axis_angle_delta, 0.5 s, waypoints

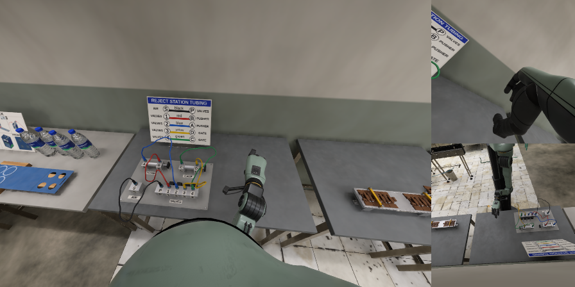R 445 -287 224, 52 -33 -79, 66 -42 62, 38, tips 20 17 139, 20 96 140, 8 52 89, -14 49 79. Base. Head -15 48. Camera 106 -20 812, 65 -17 -74, -26 -97 0

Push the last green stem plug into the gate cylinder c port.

done
